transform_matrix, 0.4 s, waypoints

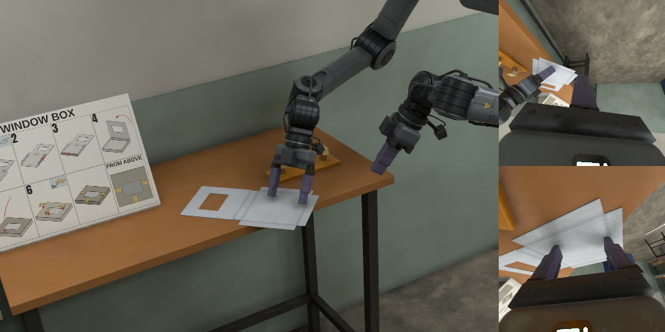R 573 -197 819, 45 22 -87, -45 89 0, 79. L 458 21 946, 47 -25 -85, 47 88 0, 0. Base. Camera 1373 1165 1709, -41 -79 -45, -86 50 -9
right matrix: -0.776 -0.447 0.446 0.573 -0.388 0.895 0.221 -0.197 -0.498 -0.002 -0.867 0.819; gripper: 0.079
left matrix: -0.744 0.475 0.470 0.458 0.402 0.880 -0.252 0.021 -0.533 0.002 -0.846 0.946; gripper: 0.000
base: 0.000 0.000 0.000

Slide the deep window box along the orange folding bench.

right matrix: -0.756 -0.503 0.418 0.565 -0.440 0.864 0.244 -0.195 -0.484 0.001 -0.875 0.814; gripper: 0.080
left matrix: -0.745 0.474 0.469 0.456 0.403 0.880 -0.251 0.022 -0.532 0.002 -0.847 0.946; gripper: 0.001
